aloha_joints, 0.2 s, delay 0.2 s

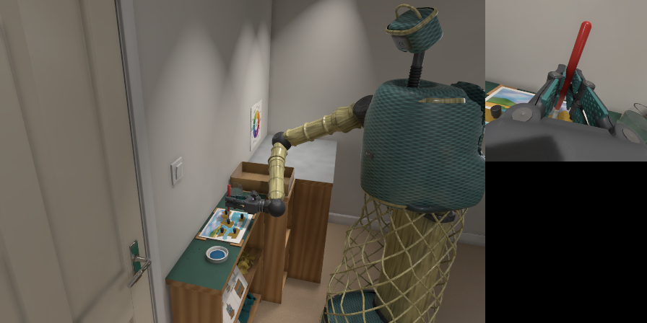R joints 50 47 87 111 -35 101 108, 732 -275 125, 87 -50 0, -50 -87 1, 12. Torso joints 795. Camera 1033 1161 944, -23 -89 -38, -97 24 1
[0.877, 0.819, 1.520, 1.940, -0.611, 1.761, 1.889, 0.11, 0.795]

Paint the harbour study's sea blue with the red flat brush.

[0.858, 0.877, 1.519, 1.973, -0.629, 1.744, 1.900, 0.00, 0.794]
